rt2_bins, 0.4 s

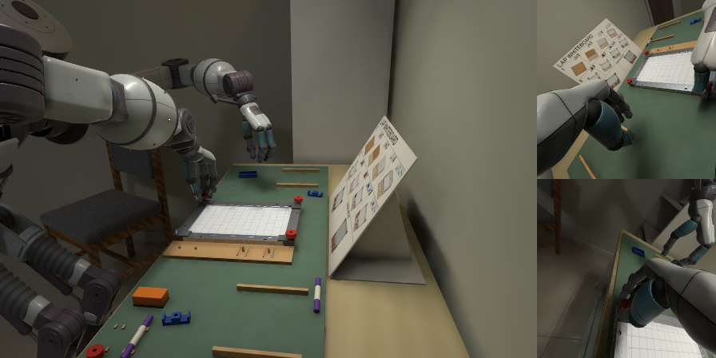R 566 81 841, 0 -2 -100, 26 97 -2, 18, tips 21 37 154, 34 76 155, 9 76 155. L 704 262 907, 0 0 -100, -77 64 0, 28, tips 22 -34 153, 34 -82 154, 9 -82 154. Base. Camera 933 -871 1242, -16 93 -34, 99 16 -4

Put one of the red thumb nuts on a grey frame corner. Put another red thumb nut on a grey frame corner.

0 128 128 129 128 128 128 191 128 125 128 128 134 128 128 134 128 128 128 128 128 128 128 195 128 128 128 128 128 128 128 128 128 128 128 128
